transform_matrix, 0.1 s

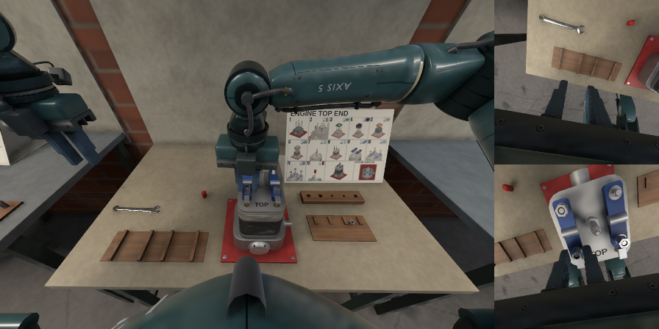R 362 -1 246, 1 0 -100, -7 -100 0, 21. L 374 332 316, -1 0 -100, 0 -100 0, 29. Base. Head 0 41. Camera 113 0 527, 75 0 -66, 0 -100 0
right matrix: 0.997 -0.072 0.008 0.362 -0.072 -0.997 0.004 -0.001 0.008 -0.004 -1.000 0.246; gripper: 0.021
left matrix: 1.000 0.003 -0.009 0.374 0.003 -1.000 -0.004 0.332 -0.009 0.004 -1.000 0.316; gripper: 0.029
base: 0.000 0.000 0.000
head: -0.001 0.719

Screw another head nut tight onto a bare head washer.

right matrix: 0.903 0.429 0.005 0.362 0.429 -0.903 0.003 -0.001 0.006 0.000 -1.000 0.246
left matrix: 1.000 0.003 -0.009 0.374 0.003 -1.000 -0.004 0.331 -0.009 0.004 -1.000 0.316
